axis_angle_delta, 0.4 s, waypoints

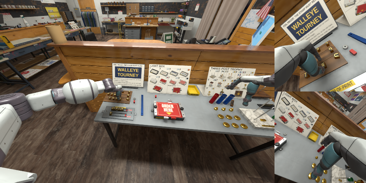R 620 -559 292, 0 0 -100, 100 0 0, 119, tips 21 -14 152, 30 130 154, 6 130 155. L 736 258 58, 0 0 -100, -100 0 0, 15, tips 21 -33 153, 23 -83 155, 9 -54 93. Base. Head 7 42. Camera 134 10 688, 74 9 -67, 12 -99 0

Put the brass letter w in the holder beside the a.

right position: 0.0 0.0 0.0; thumb: 0.0 0.0 0.0; index: 0.0 0.0 0.0; middle: 0.0 0.0 0.0
left position: -0.1 -0.2 -2.3; rotation: 0.00 -0.95 0.31 0.1; gripper: 1.5; thumb: 0.0 0.0 0.0; index: 0.0 0.0 0.0; middle: 0.0 0.0 -0.1
base: 0.0 0.0 0.0
